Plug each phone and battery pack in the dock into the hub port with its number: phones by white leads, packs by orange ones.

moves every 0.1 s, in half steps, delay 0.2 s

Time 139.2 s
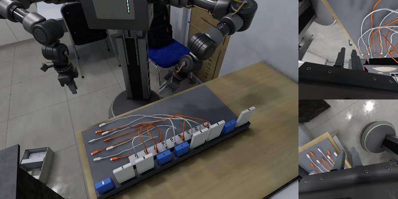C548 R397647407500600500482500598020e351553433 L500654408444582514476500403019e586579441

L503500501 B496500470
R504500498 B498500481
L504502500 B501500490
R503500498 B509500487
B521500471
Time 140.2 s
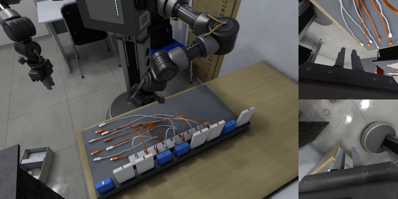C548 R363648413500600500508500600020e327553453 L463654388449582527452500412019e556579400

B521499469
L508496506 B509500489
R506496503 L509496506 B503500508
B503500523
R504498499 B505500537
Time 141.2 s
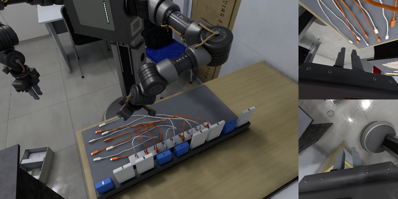C548 R360648395500600500504500600020e318553437 L461654374449582525456500410019e547579384

R502500499 L503500501500498500500 B513501577
B513501575
B512501573
B511501567
B509501557
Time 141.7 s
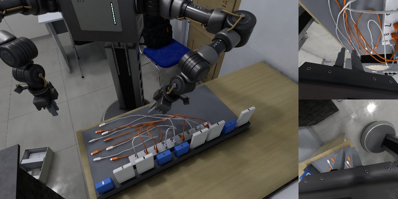C548 R391648371500600500476500597020e339553401 L494654379444582510483500401019e573579411

L498498501 B508500547
R496500501 L496498499 B506500535
L496498499500502500500 B504500522
L496500499 B501500510
R496498501
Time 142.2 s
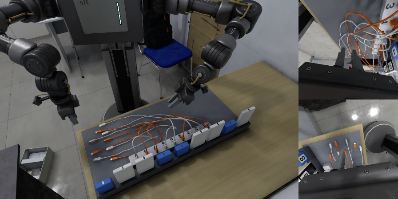C548 R414647361500600500459500591020e359553379 L513654387443582500501500400019e587579435

hold
hold
hold
R502502500 L496500499
R507510505 L471504499491506495500
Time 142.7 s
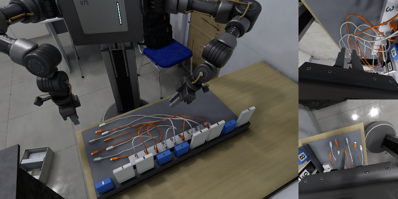C548 R414647360500600500458500591020e361553377 L514654387443582500501500400019e588579437

R514518510 L442506496482512489500
R521526515 L420508494473516484500
R525532514 L411508493471518483500
R525534516 L412510495471518483500
R525536516 L416510495469518483500
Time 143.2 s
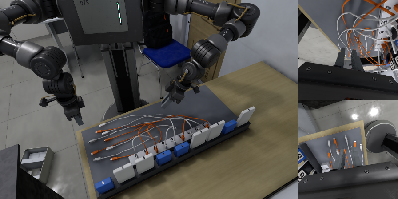C548 R417651362500600500458500591020e363556376 L502656386448585493492487401019e585581431

R523534514 L424508495469518483500e447508432
R523536514 L428508496468520481500
R521536513 L434508495468520481500
R521540513 L438508495468520481500
R519540513 L446506495468518481500
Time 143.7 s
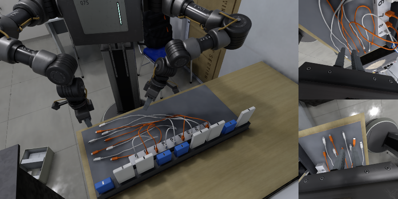C548 R423660366500600500458500591020e369562375 L483658385459588477473465411019e572584415

R519540513500498500500 L451504497469518483500
R516540509 L455504498469518483500
R514540508 L461504499471520483500
R512542508 L467504498470520481500
R509542506e520526500 L473504499468518481500
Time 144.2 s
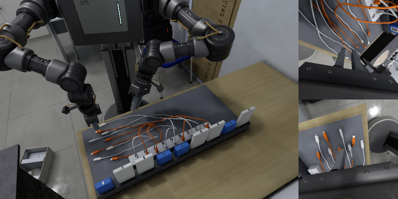C548 R428670368500600500458500591020e375570375 L470659385467585459453448429019e555587400

R507544505 L475502498468518481500e413490455
R507542505 L480502500471518483500e403466454
R503536504 L487502498475514486500e406456460
R502526502 L494500499482510489500e417462470
R500514500 L498498498489506494500
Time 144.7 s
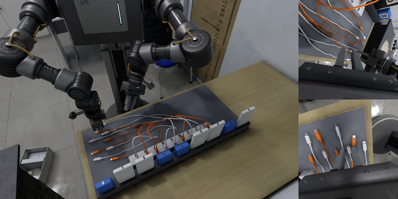C548 R430681370500600500458500591020e379578375 L464660384471577443435441452019e534585390

hold
R500500500
hold
hold
R522506510
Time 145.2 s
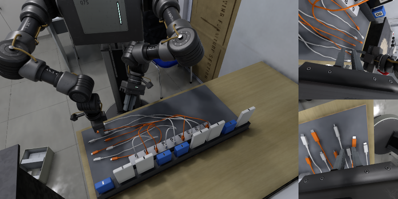C548 R430683370500600500458500591020e379580375 L464660384472574439431440459019e524581386

R540514519
R538520518502498500500
R517522507
R502518500
R496514499
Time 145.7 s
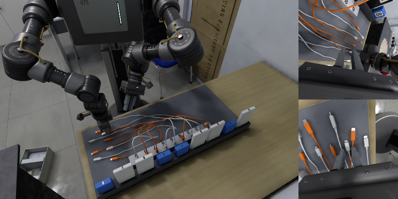C548 R436686372500600501457499590020e385583376 L464660384472574439431440459019e524581386

R487506494
R478504490
R469504485
R467504484
R474504488498500502480
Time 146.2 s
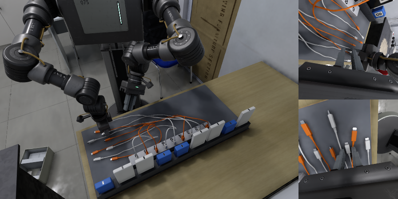C548 R435688372501600501457500590020e384585376 L464660384472574439431440459019e524581386

hold
hold
hold
hold
hold
